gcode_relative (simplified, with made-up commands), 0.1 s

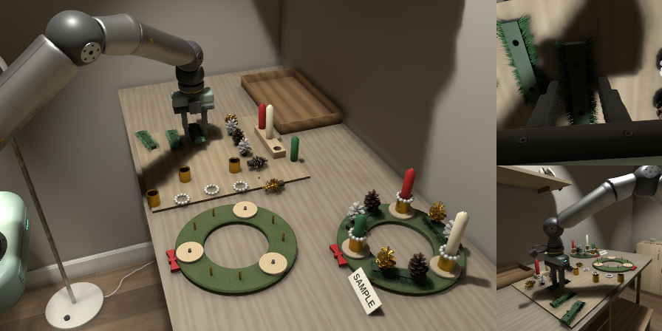R 593 312 935, 0 0 -100, 100 -7 0, 41. Camera 387 -767 1572, 26 78 -57, 94 -33 -1

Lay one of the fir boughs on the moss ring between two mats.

G91 G1 X-3.7 Y-21.9 Z5.0 A0.0 B-0.1 C-3.2 S36.2
